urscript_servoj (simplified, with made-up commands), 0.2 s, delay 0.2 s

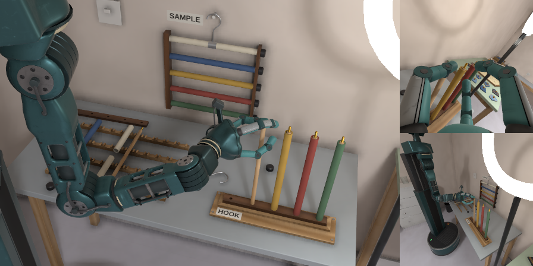R joints 17 -4 117 79 -64 25, 558 16 1060, 100 9 1, 9 -100 -1, 37, tips 0 -27 153, 23 13 153, -23 13 153. Torso joints 694. Base. Camera 139 -746 1759, 23 73 -64, 96 -29 2
servoj([0.2898, -0.0666, 2.0413, 1.3766, -1.1188, 0.4430])
rq_move(191)
set_thumb([0.000, -0.027, 0.153])
set_index([0.023, 0.013, 0.153])
set_middle([-0.023, 0.013, 0.153])
set_torso([0.694])
set_base([0.000, 0.000, 0.0000])

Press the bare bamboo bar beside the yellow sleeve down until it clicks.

servoj([0.2686, -0.0448, 1.9435, 1.3868, -1.0907, 0.3770])
rq_move(193)
set_thumb([0.000, -0.026, 0.153])
set_index([0.023, 0.014, 0.153])
set_base([0.000, 0.000, 0.0003])
